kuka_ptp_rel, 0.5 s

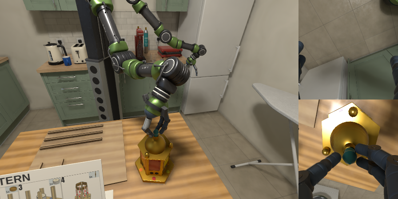R joints 34 29 77 -41 -103 -100, 506 -587 1088, 0 0 -100, 56 83 0, 22, tips 0 -20 146, 12 19 147, -12 19 147. L joints 18 37 41 -13 -116 -19, 568 399 953, 0 0 -100, -100 0 0, 126, tips 0 75 145, 12 -74 147, -12 -74 147. Torso joints 821. Base. Camera 601 -964 1484, -26 80 -54, 95 31 1

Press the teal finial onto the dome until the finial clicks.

R: GRIP(0.0)
R: SET_thumb({thumb_x 0.0, thumb_y 9.4, thumb_z -3.3})
R: SET_index({index_x 0.0, index_y -8.0, index_z -2.2})
R: SET_middle({middle_x 0.0, middle_y -6.5, middle_z -1.4})
